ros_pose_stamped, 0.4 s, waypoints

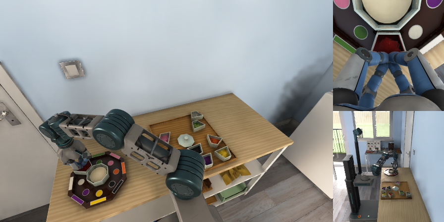R 533 397 47, 0 -1 -100, 2 100 -1, 3, tips 0 -11 156, 11 0 157, 0 11 157, -11 0 157. Base. Camera 20 135 723, 71 -26 -65, -34 -94 0
pose: {position: {x: 0.5328, y: 0.3967, z: 0.0471}, orientation: {x: -0.011, y: -1.000, z: 0.003, w: 0.001}}
gripper: {position: 0.0030}
thumb: {thumb_x: 0.0000, thumb_y: -0.0111, thumb_z: 0.1559}
index: {index_x: 0.0110, index_y: 0.0000, index_z: 0.1570}
middle: {middle_x: 0.0000, middle_y: 0.0109, middle_z: 0.1572}
ring: {ring_x: -0.0110, ring_y: 0.0000, ring_z: 0.1565}
base: {forward: 0.0000, left: 0.0000, turn_left: 0.000}

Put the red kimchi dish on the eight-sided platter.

pose: {position: {x: 0.5329, y: 0.3969, z: 0.0459}, orientation: {x: -0.011, y: -1.000, z: 0.003, w: 0.002}}
gripper: {position: 0.0200}
thumb: {thumb_x: 0.0000, thumb_y: -0.0220, thumb_z: 0.1563}
index: {index_x: 0.0218, index_y: 0.0000, index_z: 0.1564}
middle: {middle_x: 0.0000, middle_y: 0.0227, middle_z: 0.1567}
ring: {ring_x: -0.0219, ring_y: 0.0000, ring_z: 0.1560}
